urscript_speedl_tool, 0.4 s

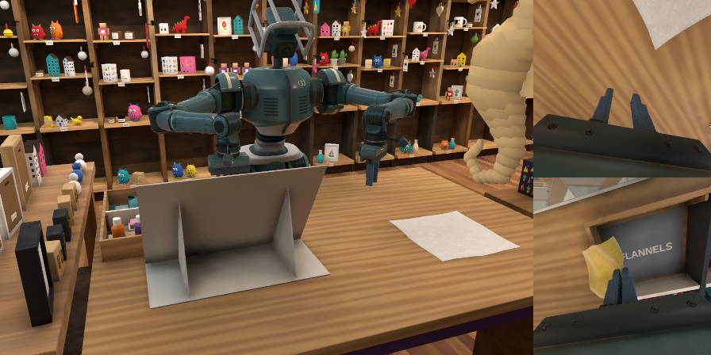R -110 455 1147, 0 100 0, -95 0 -30, 3. L 332 459 1279, -1 100 0, -55 0 -84, 31. Base. Camera 560, 0 33 94, 100 1 0

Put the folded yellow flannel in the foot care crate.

speedl(in_tool([-0.001, 0.090, 0.034, 0.02, 0.01, 0.00]), a=5) # right
rq_move(255) # right
speedl(in_tool([0.000, 0.000, 0.000, 0.00, 0.00, 0.00]), a=5) # left
rq_move(184) # left
set_base([0.000, 0.000, 0.000])
